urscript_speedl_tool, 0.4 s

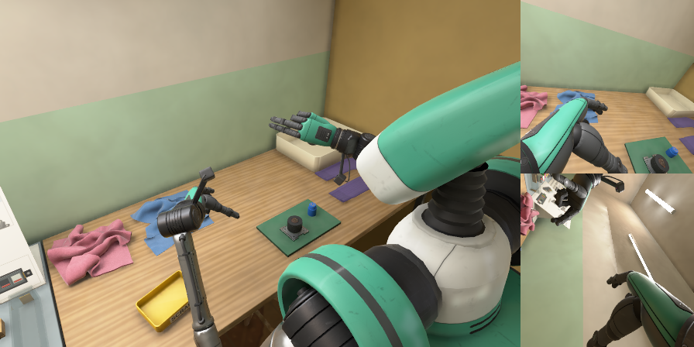R 72 388 817, -61 14 78, -71 -52 -47, 96, tips 15 -12 123, 23 106 124, 6 106 125, -10 40 66, -22 39 60. L -111 511 630, 58 63 52, 65 2 -76, 96, tips 15 12 123, 23 -106 124, 6 -106 125, -10 -40 66, -21 -39 60. Base. Camera 1530, -1 55 83, 100 2 0

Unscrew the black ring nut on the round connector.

speedl(in_tool([0.142, -0.130, 0.035, 0.91, 0.72, 1.20]), a=5) # right
rq_move(0) # right
set_thumb([0.000, 0.000, 0.000]) # right
set_index([0.000, 0.000, 0.000]) # right
set_middle([0.000, 0.000, 0.000]) # right
set_ring([0.000, 0.000, 0.000]) # right
set_little([0.000, 0.000, 0.000]) # right
speedl(in_tool([0.000, 0.000, 0.000, 0.00, 0.00, 0.00]), a=5) # left
rq_move(0) # left
set_thumb([0.000, 0.000, 0.000]) # left
set_index([0.000, 0.000, 0.000]) # left
set_middle([0.000, 0.000, 0.000]) # left
set_ring([0.000, 0.000, 0.000]) # left
set_little([0.000, 0.000, 0.000]) # left
set_base([0.000, 0.000, 0.000])
